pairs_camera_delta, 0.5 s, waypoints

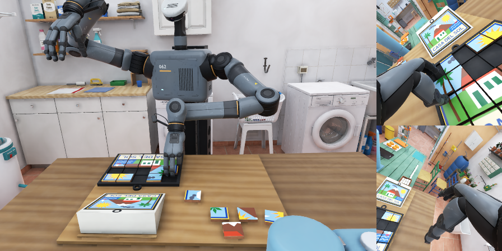R -379 -231 808, 3 94 34, -30 33 -90, 96, tips 17 -13 122, 29 106 123, 6 107 125, -18 107 121. L -65 157 928, 0 89 46, 4 -46 89, 48, tips 17 -14 124, 26 -79 125, 6 -79 125, -14 -43 56. Base. Camera 497, -3 -94 -34

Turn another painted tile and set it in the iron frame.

R: position x=+0 y=+0 z=+0 index index_x=+0 index_y=+0 index_z=+0 middle middle_x=+0 middle_y=+0 middle_z=+0 ring ring_x=+0 ring_y=+0 ring_z=+0 | L: position x=+9 y=-20 z=-15 rotation rx=+0.0 ry=+0.2 rz=+0.1 grip=+9 thumb thumb_x=+0 thumb_y=+4 thumb_z=+0 index index_x=+0 index_y=-4 index_z=+0 middle middle_x=+0 middle_y=-4 middle_z=+0 ring ring_x=+0 ring_y=+3 ring_z=+6 | base forward=+0 left=+0 turn_left=+0.0
